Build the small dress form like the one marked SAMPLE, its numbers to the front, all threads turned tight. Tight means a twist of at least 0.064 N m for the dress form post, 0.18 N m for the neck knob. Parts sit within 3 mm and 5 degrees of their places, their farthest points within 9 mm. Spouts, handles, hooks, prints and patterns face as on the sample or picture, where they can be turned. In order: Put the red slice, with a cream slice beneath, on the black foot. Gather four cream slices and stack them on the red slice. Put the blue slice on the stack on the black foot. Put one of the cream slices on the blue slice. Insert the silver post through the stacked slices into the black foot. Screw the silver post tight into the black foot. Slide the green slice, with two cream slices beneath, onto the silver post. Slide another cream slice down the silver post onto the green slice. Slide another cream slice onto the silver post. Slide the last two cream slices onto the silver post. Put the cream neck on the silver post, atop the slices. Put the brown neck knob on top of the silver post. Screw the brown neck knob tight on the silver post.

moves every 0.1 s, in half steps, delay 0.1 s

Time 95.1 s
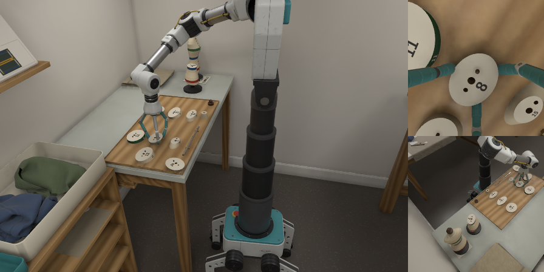C533 R438705567500600500597500474064t500460699i533520699m468520699e484589629

R502466500
R507438514500498500500
R512420535500496500500e517448549
R521422571500492500500i491491498m508490498
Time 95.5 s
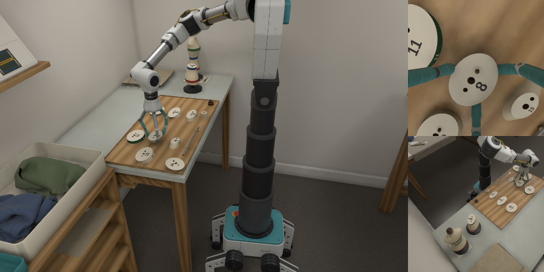C533 R438699568500600500597500474064t500460699i533520699m468519699e485584633

R531436600500488500500
R536448622500484500500
R539454630500482500500i492490498
R539456632500482498500
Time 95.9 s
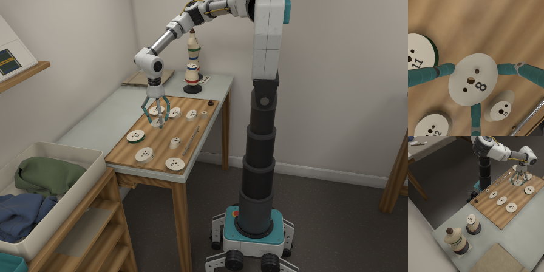C533 R443689584499600500598500481064t500460699i532519699m467519699e496576648

R539456630500482498500
R539456632500484498500e597460572
R539456632500484500500e596460564
R539456632502484500500i493491498m507490498
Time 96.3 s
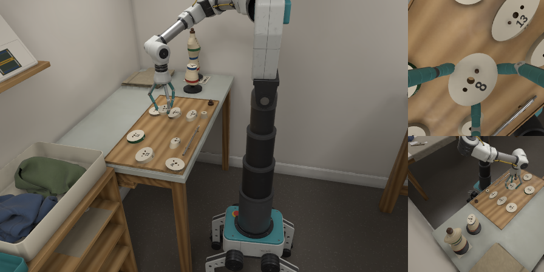C533 R449682607500600499600500491064t500460699i533519699m467519699e511570660

R539458632502482500500
R541458632502482500500
R539458632500482500500
R539456632500482500500
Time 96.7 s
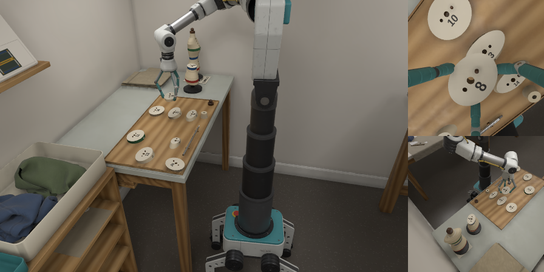C533 R455676629500600500600500501064t500459699i533519699m467518699e528565668

R539456632500484500500
R539456632502484500500
R539456632502484500500
R539456632502482500500i494491498m506490498
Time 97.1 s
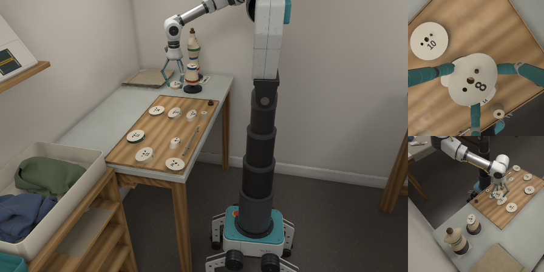C533 R461669651500600500599500510064t500459699i533519699m467518699e542562672

R541456632500482500500
R541460634500482500500
R541466634500482500500
R539478636502482500500
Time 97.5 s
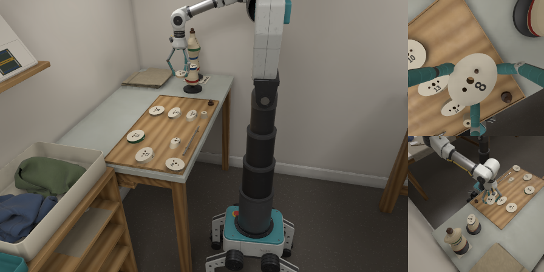C533 R467663673500600499598500520064t500459699i533518699m467518699e552560673

R539488634502482500500
R536496618502484500500
R531502598502486500500
R520502561
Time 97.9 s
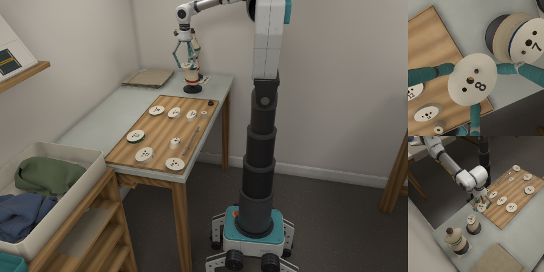C533 R472661694500600499595500530064t500459699i533518699m467518699e555560673

Ri495490499
R505498508
hold
hold
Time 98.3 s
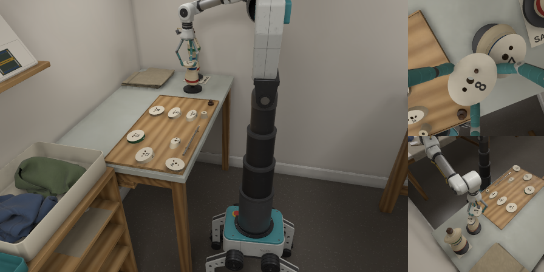C533 R474662700500600500595500532065t500459699i533518699m467518699e555560673

hold
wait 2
R500496494
hold
hold
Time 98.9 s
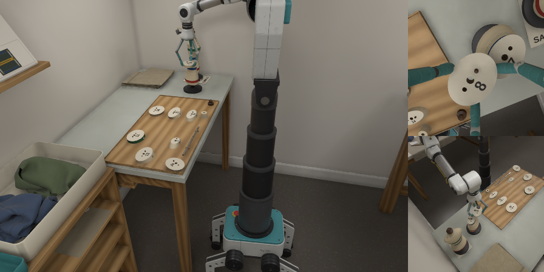C533 R474662700500600500595500532065t500459699i533518699m467518699e555560673

R502496496
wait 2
R512494523498500502500
R521494551
R529498574498498504500
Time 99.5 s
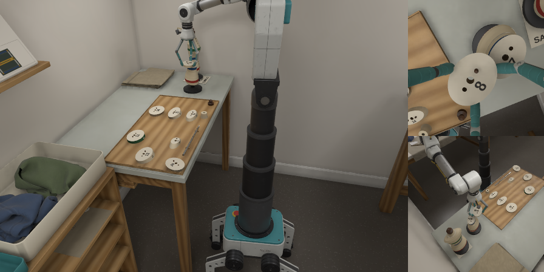C533 R475662702500600500595500532065t500459699i533518699m467518699e556560673

R531502580498498506500
R524508561e490502501
R516510535
R507510512
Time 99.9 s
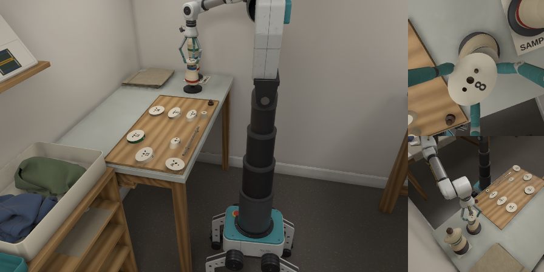C533 R479663714497600498594503533065t500459699i533518699m467518699e555560673

R502510502
R502508496
R502508496
R504508496
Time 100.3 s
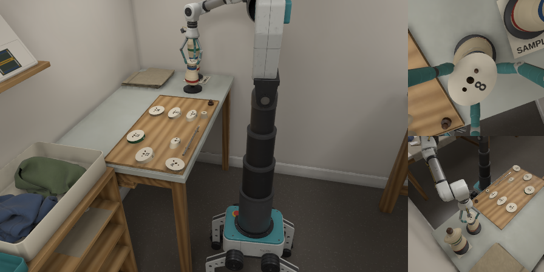C533 R479665715497600498594503533065t500459699i533518699m467518699e555561673

R504508496
hold
R502502496
R502498496
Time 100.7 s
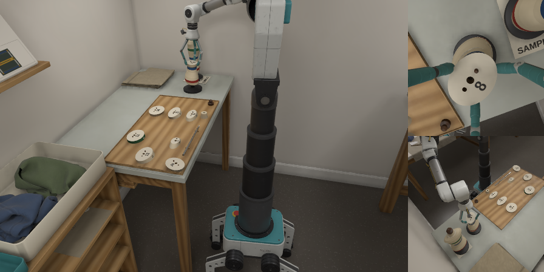C533 R479667715497600499594503533064t500459699i533518699m467518699e554561673

hold
hold
Rt500506499i497495499m503496499
Rt500499500i500500501m501500500
Ri501500500m499500500
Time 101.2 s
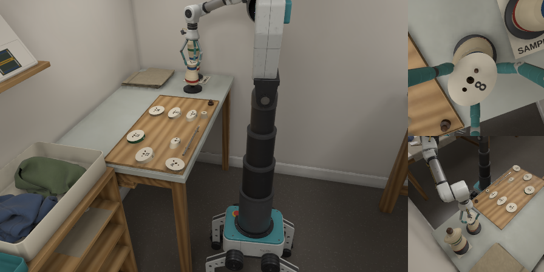C533 R479667715497600499594503533066t500458699i534518699m467518699e554561673

Rt500499500i501501500m498501500
Rt500499500i502501499m498501500
Rt500498500i503501500m497501500
Rt500495500i506503500m495503500
Rt500497500i504504500m495504500
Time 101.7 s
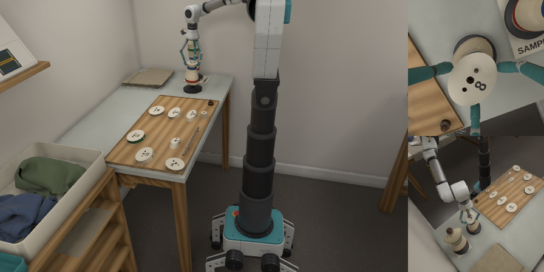C533 R479667715497600499594503533074t500454699i538520699m463520699e554561673

Rt500499500
hold
Rm499501501
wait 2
R502480496
R502468496
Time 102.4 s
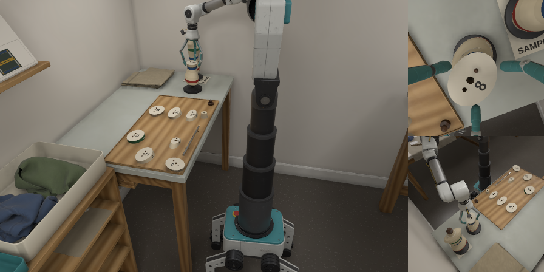C533 R479667715497600499594503533081t500453699i540523699m459523700e554561673

R502464496
R502472496t500503501i498499501m503499500
R500484494502500496500t500505501i496498501m504498500
R496494494502500494500t500505500i496498500m504497500
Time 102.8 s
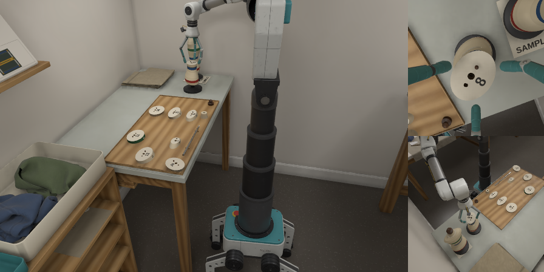C533 R479662715497600499594503533078t500455700i539523700m461523700e555560673

Rt500505500i495497500m504497500
R498498494502500496500t500505499i494497499m506497499
Rt500516497i481489496m519489496
Rt500503500i498499500m503498500
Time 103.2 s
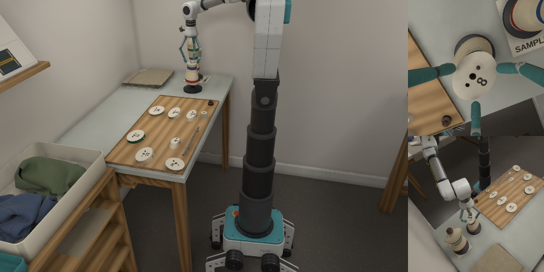C533 R478663715500600500594500533062t500462699i532519699m467519699e553560673

Rt500503500i497498500m503498500
R502498498t500496502i506503502m495503502
R502506498
R504514498
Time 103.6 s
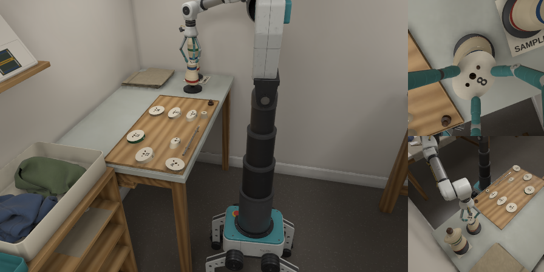C533 R478663715500600500594500533052t500467699i528516699m472516699e553560673

R504522496
R502522496
R502520496
hold
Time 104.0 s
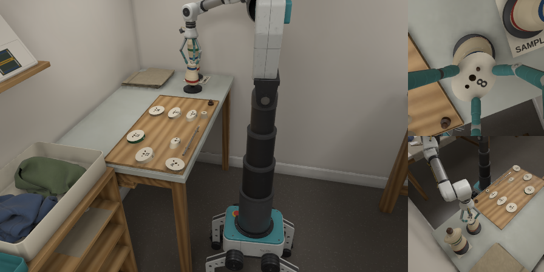C533 R478665715500600500594500533054t500466700i529517699m471517699e552561673

Rm499500501
hold
Rt500500499m498500501
hold
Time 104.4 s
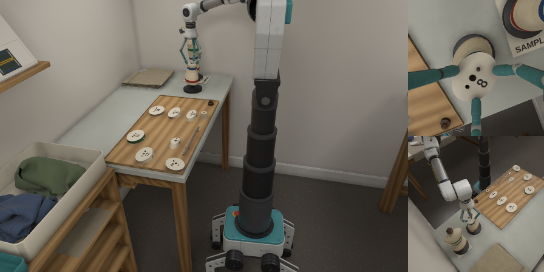C533 R478665715500600500594500533054t500466699i529517699m471517698e552561673

R504500498i500500502m498500502
R504472496
R503444486t500503500i496498500m503498500
R504420468t500500501i500500499m501500500
R505420448
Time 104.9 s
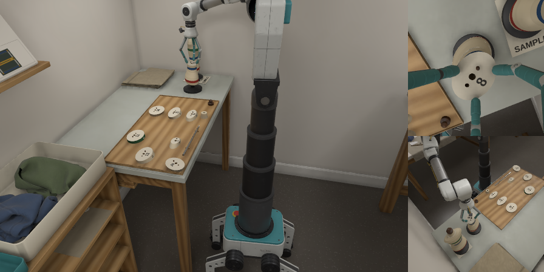C533 R478662715501600500594499533054t500467699i528516700m470517700e553561673

R505442431
R504466436
R503482456
hold
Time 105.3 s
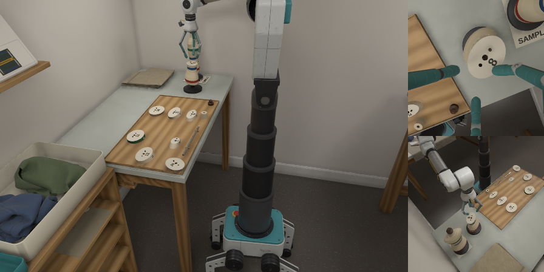C533 R479652705500600500594500533054t500466700i529517699m471517700e561558673

hold
hold
R502498496
hold
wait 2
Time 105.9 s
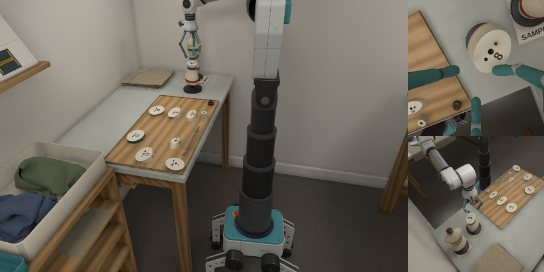C533 R479652703500600500594500533054t500466700i529517699m471517700e561558673

hold
R504498498
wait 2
Rt500497500i503502501m497502500
Rt500482503i516509504m484509503
Rt500465503i535520504m465520503
Rt500451500i545526500m457525500
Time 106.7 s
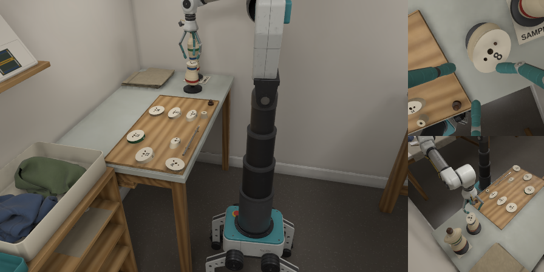C533 R479652703500600500594500533079t500453702i540523702m460523702e561558673

Rt500464498i536521496m463521496
Rt500476497
Rt500490498
hold
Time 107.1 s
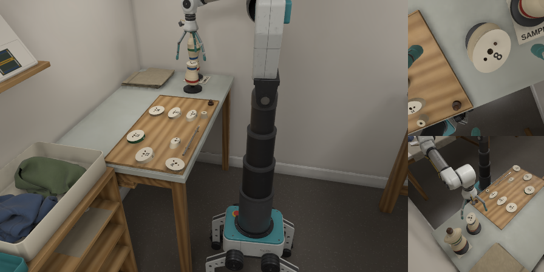C533 R479652704500600500594500533175t500405700i583548700m417548700e561558673

hold
R501496484500502500500t500505500i496497500m505497500
R502496470500504500500t500511500i491495500m510495500
R503496454500506500500t500511500i490494500m510494500
R504496442500506500500t500511500i491495500m510495500
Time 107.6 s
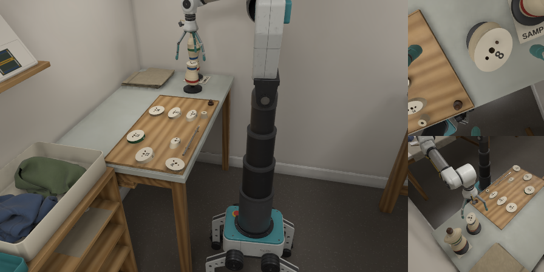C533 R479652701500600500595500532161t500413700i576544700m425543700e562558673

R506498433500508500500t500511500i491495500m510494500
R505498429500508500500t500511500i491495500m510494500
R503498428500510500500t500511500i491495500m510494500
R503496426500510500500t500511500i491495500m510494500
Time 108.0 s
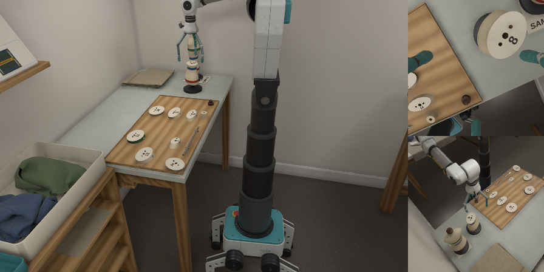C533 R479652691500600500596500528133t500427700i564537700m438536700e565557673

R503498428500510500500t500511500i491495500m510494500
R505500427498510500500t500511500i491495500m510494500
R505504427498510500500t500511500i491495500m510494500
R505506427498508500500t500511500i490494500m510494500
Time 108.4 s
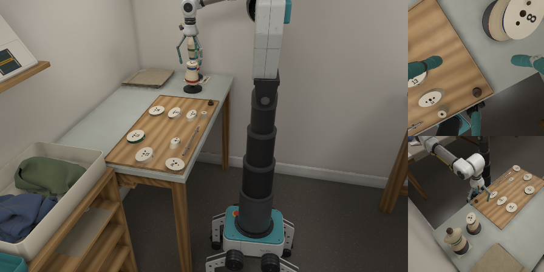C533 R480652680500600500597500522104t500442700i552530700m450528700e566557673

R503508428500508500500t500511500i490494500m510494500
R503512428500508500500t500512495i490494500m510494492
R503514428500510500500t500512484i490494492m511494482
R503518430500510500500t500512474i490494482m510494472
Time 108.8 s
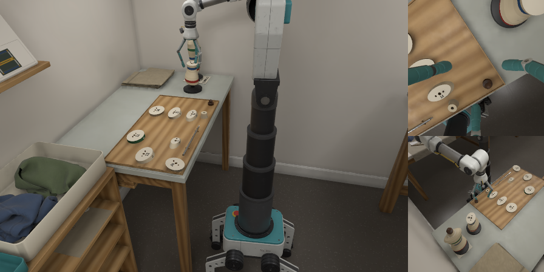C533 R480654668500600500598500518072t500459696i540523700m465520695e566557673

R503520430500508500500t500511475i490494472m509495477
R503522432500508500500t500511485i491495477m508495487
R505524431498508500500t500510494i491495487m508495496
R506526433498508500500i492495496m505497499
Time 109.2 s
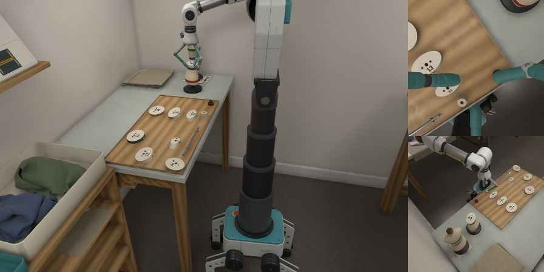C533 R480658657500600500599500513040t500474668i525514670m478512668e563558673

R504526434500508500500t500505500i495497499m505498500
R504528434500510500500t500504500i495497500m504498500
R504528434500508500500t500502499i497498499m503498499
R504528434500508500500t500509495i489494494m510494494e472504502
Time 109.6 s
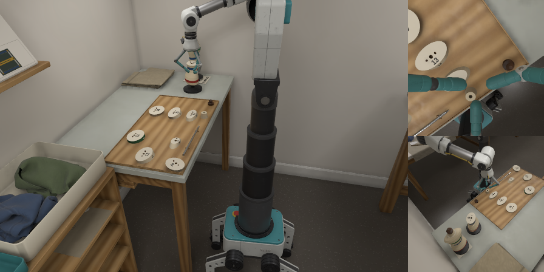C533 R481662648500600500600500508026t500481668i518510668m484510668e560559673

R504526434500508500500t500502499i498499499m502499499e470504502
R504526434500508500500t500505498i494497497m506497497e466504500
R504526434500508500500t500496503i504503503m495503503
R504528434500508500500
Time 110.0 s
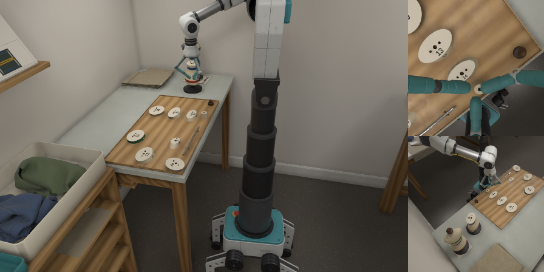C533 R481668636500600500600500503012t500487665i511506664m490506664e553561673

R504528434500510500500m495503503
R504528434500510500500
R504528434500508500500
R504528434500508502500
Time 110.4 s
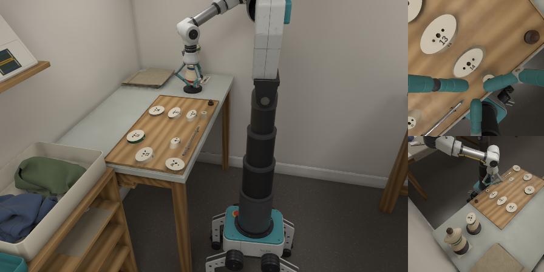C533 R481673626500600500600500498021t500483667i515509667m485509667e545563672

R504528434498508502500
R506528433498508500500
R504526434500508500500
R504526434500508500500e447516485
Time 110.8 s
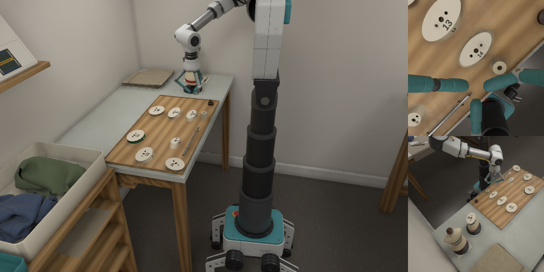C533 R482678616500600500600500493021t500483667i515509667m485509667e537566671

R503528432500508500500
R504528434500508500500
R504528434500510500500
R504528436500510500500
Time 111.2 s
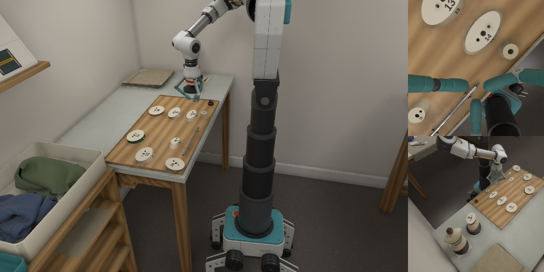C533 R482682605500600500599500489021t500483667i515509667m485509667e528569668

R504528434500510500500
R504528434500508500500
R504528434500508500500
R504528434500508502500
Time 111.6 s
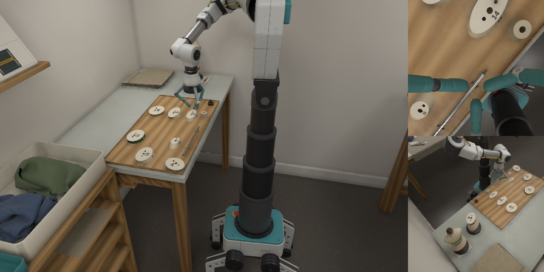C533 R482687595500600500599500483021t500483667i515509667m485509667e518575663

R504528434500508502500
R506528433500508500500e454530467
R504526436500508500500e454528465
R504528436500508500500
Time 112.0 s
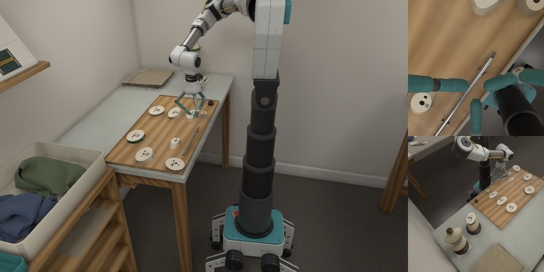C533 R483692584500600500598500479021t500483667i515509667m485509667e510580657

R504528442500508500500
R505528450
R504528464500504500500
R503526478
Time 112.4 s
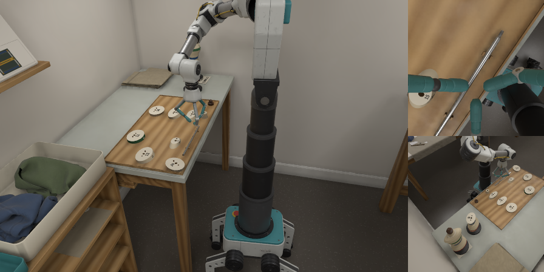C533 R483697575500600500597500475021t500483667i515509667m485509667e504586651

R501518490
hold
hold
hold
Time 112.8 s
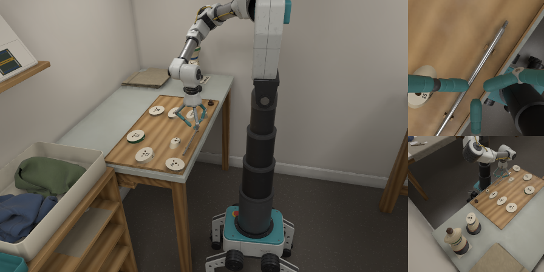C533 R483700574500600500597500474021t500483667i515509667m485509667e503588650

R502520498
R504540498500502500500
R504554500
R504554500
